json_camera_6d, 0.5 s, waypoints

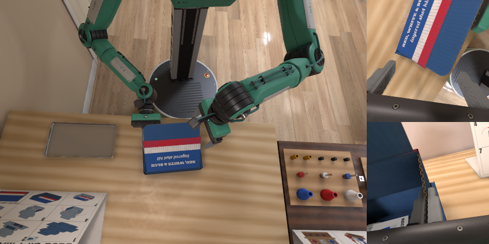R -144 89 830, 2 98 -20, -100 2 -1, 2. L 59 27 698, -30 38 88, -30 -91 29, 100. Base. Camera 1791, 7 -33 -94
{"right": {"position": [-0.144, 0.089, 0.830], "rotation": [0.005, -0.197, -0.980, -1.000, 0.017, -0.009], "gripper": 0.002}, "left": {"position": [0.059, 0.027, 0.698], "rotation": [-0.904, 0.179, -0.387, -0.303, -0.908, 0.289], "gripper": 0.100}, "base": [0.000, 0.000, 0.000]}

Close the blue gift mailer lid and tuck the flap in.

{"right": {"position": [-0.145, 0.090, 0.831], "rotation": [0.004, -0.194, -0.981, -1.000, 0.017, -0.007], "gripper": 0.000}, "left": {"position": [-0.007, 0.067, 0.725], "rotation": [-0.962, 0.020, -0.272, -0.073, -0.980, 0.186], "gripper": 0.100}, "base": [0.000, 0.000, 0.000]}
